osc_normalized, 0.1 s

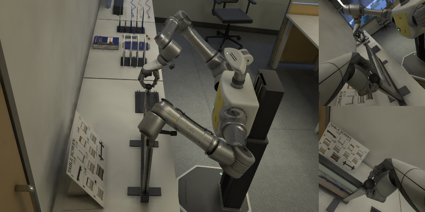R 514 33 397, -2 -2 -100, 100 9 -2, 27, tips 15 29 134, 26 73 135, 7 72 135, -11 47 60. L 473 452 398, -1 -7 -100, -13 99 -7, 28, tips 15 -28 134, 26 -72 135, 7 -73 135, -11 -46 60. Base. Camera 468 1397 1317, -1 -79 -61, -99 -5 9

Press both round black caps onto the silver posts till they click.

[0.003, -0.003, -0.003, 0.000, 0.000, 0.000, 0.75, 0.000, 0.000, 0.000, 0.000, 0.000, 0.000, 0.000, 0.000, 0.000, 0.000, 0.000, 0.000, 0.000, 0.000, 0.000, 0.000, 0.000, 0.000, 0.74, 0.000, 0.000, 0.000, 0.000, 0.000, 0.000, 0.000, 0.000, 0.000, 0.000, 0.000, 0.000, 0.000, 0.000, 0.000]
